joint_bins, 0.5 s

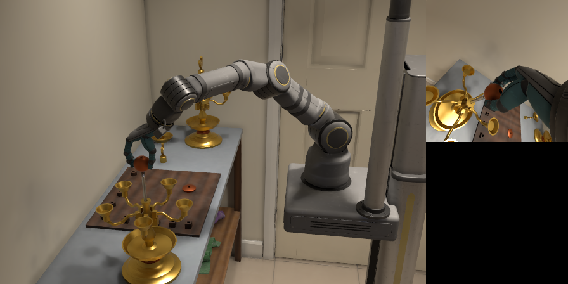R joints -21 42 45 55 -63 80 72, 520 330 321, 0 -1 -100, 97 -23 0, 32, tips 13 17 104, 20 61 105, 5 62 105. Torso joints 491. Base. Camera 146 1336 857, 17 -89 -42, -98 -18 -2

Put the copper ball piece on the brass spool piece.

131 127 127 138 128 122 134 56 128 128 128 128 128 128 128 128 128 128 128 128 128
